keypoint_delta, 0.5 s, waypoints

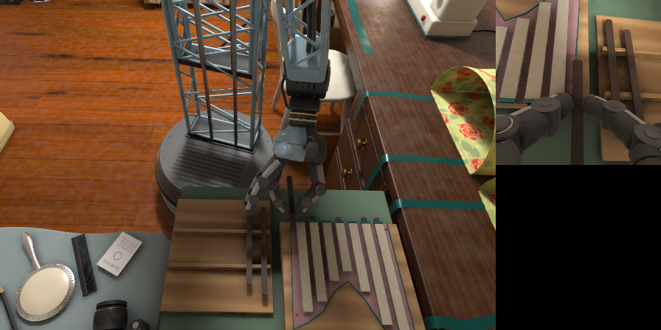R 109 625 338, -9 70 -70, -100 -8 4, 7, tips 0 -17 176, 30 94 176, 0 13 177, -30 95 176. Camera 706, 1 81 58, 100 -2 0

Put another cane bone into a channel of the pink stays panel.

R579500548491499500505501500t500509497i500500500m500488496r500499500
